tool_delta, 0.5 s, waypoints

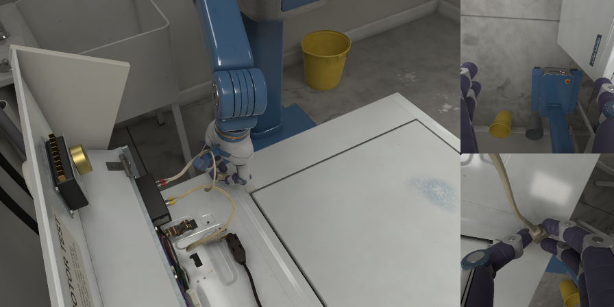R -64 598 505, -19 97 16, -74 -24 63, 8, tips 0 -14 145, 12 13 147, -12 11 145. L 584 428 741, 0 100 0, -90 0 -44, 126, tips 0 75 145, 12 -74 147, -12 -74 147. Camera 628, -6 73 68, 100 9 0

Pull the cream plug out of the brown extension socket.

R496497506499497503492t500506497i500492497m500499500 L500500500500500500500
